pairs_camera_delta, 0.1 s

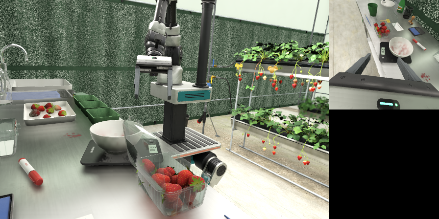R -40 -51 763, 0 84 -55, -100 -4 -6, 100. Camera 299, 5 -97 -24

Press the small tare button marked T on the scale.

done
